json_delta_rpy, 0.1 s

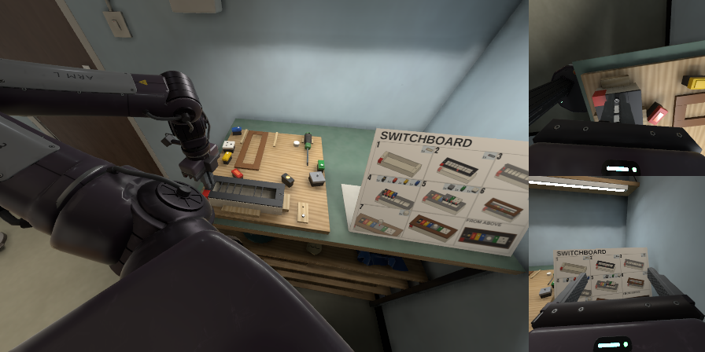R 496 -158 1146, 87 49 -7, 50 -86 11, 110. L 199 457 940, 0 0 -100, 89 46 0, 8. Base. Head 50 47. Camera 103 63 1365, 43 53 -73, 77 -64 0

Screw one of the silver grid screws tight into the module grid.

{"right": {"position": {"x": 0.2, "y": -0.5, "z": -0.2}}, "left": {"position": {"x": -0.4, "y": -0.9, "z": -0.9}, "rotation": {"roll": 0.0, "pitch": 0.0, "yaw": -12.7}, "grip": 0.00}}
